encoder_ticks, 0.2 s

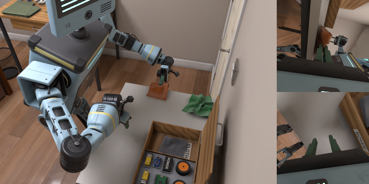R joints 109 49 -103 141 69 -68 25, 321 -130 117, 8 24 -97, 94 -34 0, 40. L joints 38 50 -32 68 143 -87 -23, 415 306 28, 0 -100 -7, -1 -7 100, 5. Torso joints 437. Base. Camera 642 -878 1096, -22 69 -69, 96 29 -2
3286,2608,877,3656,2838,1269,2328,40,2482,2613,1688,2818,3673,1060,1783,5,437,0,0,2048

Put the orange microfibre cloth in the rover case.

3286,2608,876,3656,2838,1269,2328,40,2469,2660,1696,2913,3658,1121,1837,7,437,0,0,2048
